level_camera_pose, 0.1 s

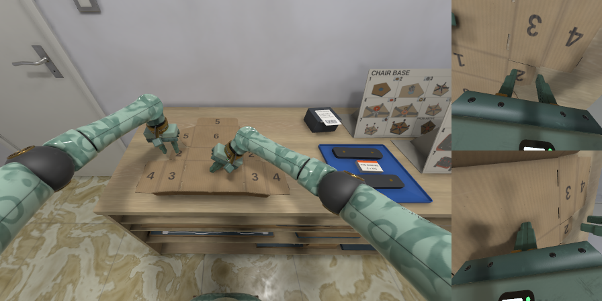R -51 550 398, -59 81 1, -81 -59 1, 0. L -224 506 461, 7 100 4, -100 7 0, 40. Base. Head 0 48. Camera 565, 0 74 67, 100 0 0
R487638350441581501419441501000 L444627365507600504400507500040 B500500500 E500500

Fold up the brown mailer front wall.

R487641349443582500418443501000 L442634369508600506400508500040
